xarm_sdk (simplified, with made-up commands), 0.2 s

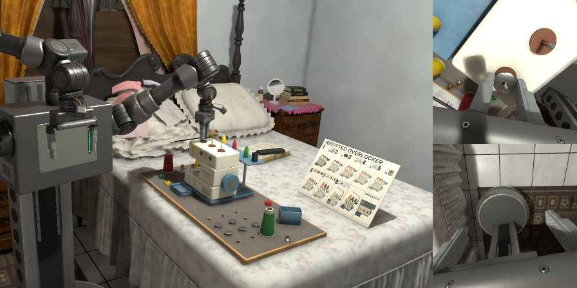R 371 -110 1119, 0 0 -100, 0 -100 0, 110. L 119 676 962, 0 0 -100, 31 -95 0, 30. Base. Camera 1430 -672 1529, -64 70 -30, 72 69 7
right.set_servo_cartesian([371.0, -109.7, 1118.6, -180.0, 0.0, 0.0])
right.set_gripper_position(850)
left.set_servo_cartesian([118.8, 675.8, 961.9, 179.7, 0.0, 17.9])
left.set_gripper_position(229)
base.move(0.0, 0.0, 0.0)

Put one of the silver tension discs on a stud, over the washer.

right.set_servo_cartesian([371.2, -109.7, 1118.5, -180.0, 0.0, 0.0])
left.set_servo_cartesian([118.7, 675.0, 952.8, 179.8, -0.1, 17.9])
left.set_gripper_position(0)
